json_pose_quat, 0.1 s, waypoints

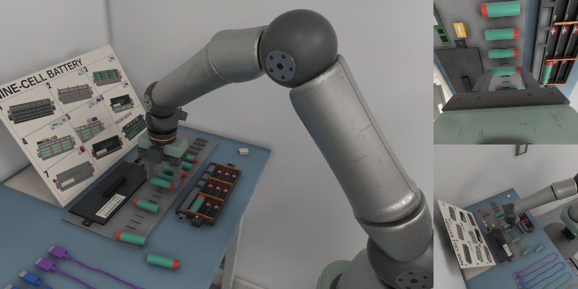R 560 -115 844, 0 0 -100, -100 -3 0, 64. Camera 229 459 1379, 27 -80 -54, -93 -37 8
{"arm": {"position": [0.560, -0.115, 0.844], "rotation": [0.000, 0.718, -0.696, 0.001], "gripper": 0.064}}

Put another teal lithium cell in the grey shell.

{"arm": {"position": [0.536, -0.127, 0.851], "rotation": [0.000, 0.826, -0.563, 0.002], "gripper": 0.055}}
